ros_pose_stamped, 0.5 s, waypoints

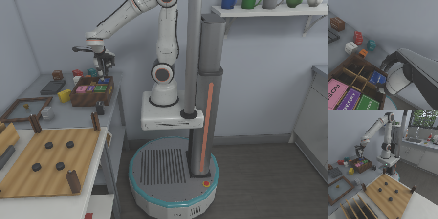R 420 -180 881, 2 -2 -100, 0 -100 2, 55, tips 21 29 176, 34 105 178, 9 105 178, -14 58 87, -31 56 79. Base. Camera 100 1063 1441, -3 -83 -55, -100 5 -1
pose: {position: {x: 0.4204, y: -0.1799, z: 0.8814}, orientation: {x: 1.000, y: -0.002, z: 0.011, w: 0.008}}
gripper: {position: 0.0549}
thumb: {thumb_x: 0.0210, thumb_y: 0.0286, thumb_z: 0.1763}
index: {index_x: 0.0341, index_y: 0.1048, index_z: 0.1782}
middle: {middle_x: 0.0094, middle_y: 0.1047, middle_z: 0.1778}
ring: {ring_x: -0.0138, ring_y: 0.0577, ring_z: 0.0872}
little: {little_x: -0.0306, little_y: 0.0558, little_z: 0.0786}
base: {forward: 0.0000, left: 0.0000, turn_left: 0.000}

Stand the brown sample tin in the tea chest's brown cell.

pose: {position: {x: 0.5182, y: -0.2290, z: 0.8913}, orientation: {x: 1.000, y: 0.003, z: 0.009, w: 0.007}}
gripper: {position: 0.0647}
thumb: {thumb_x: 0.0211, thumb_y: 0.0236, thumb_z: 0.1763}
index: {index_x: 0.0342, index_y: 0.1098, index_z: 0.1782}
middle: {middle_x: 0.0094, middle_y: 0.1097, middle_z: 0.1778}
ring: {ring_x: -0.0138, ring_y: 0.0574, ring_z: 0.0927}
little: {little_x: -0.0301, little_y: 0.0559, little_z: 0.0817}
base: {forward: -0.0001, left: 0.0001, turn_left: 0.000}
